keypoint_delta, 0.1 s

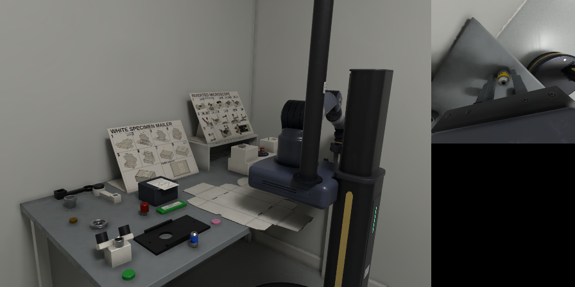R 698 481 1610, 1 100 -1, 29 -1 -96, 36. Base. Camera 1265, 0 22 97, 100 -2 0

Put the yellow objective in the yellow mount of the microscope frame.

R500500500501499496499500504 B500500500
